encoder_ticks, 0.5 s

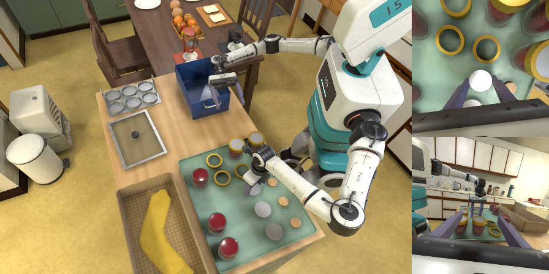R joints 68 30 -74 60 -22 78 -95, 505 -11 183, -29 95 -8, 96 29 0, 104. L joints 87 69 -97 118 -96 82 7, 389 311 27, 0 0 -100, -67 -74 0, 66. Torso joints 387. Base. Camera 553 795 1068, 4 -57 -82, -100 -8 0
2822,2392,1201,2732,1797,2940,966,104,3033,2830,947,3386,957,2978,2127,66,387,0,0,2048

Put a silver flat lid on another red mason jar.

2822,2391,1201,2728,1797,2942,965,104,3105,2779,968,3305,1032,3043,2221,60,387,0,0,2048
